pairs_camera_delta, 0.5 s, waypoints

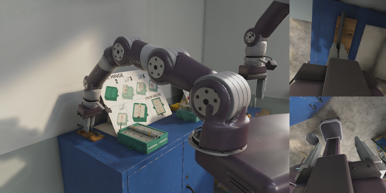R 405 2 828, 2 97 25, 93 -11 36, 94. L -255 141 967, -21 88 43, 67 -19 71, 9. Base. Camera 418, -2 -97 -25

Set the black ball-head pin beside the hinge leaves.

R: position x=+1 y=+0 z=+0 rotation rx=-0.3 ry=+0.5 rz=+0.0 | L: position x=+96 y=-43 z=-53 rotation rx=-0.1 ry=+0.0 rz=+0.0 grip=-9 | base forward=+0 left=+0 turn_left=+0.0
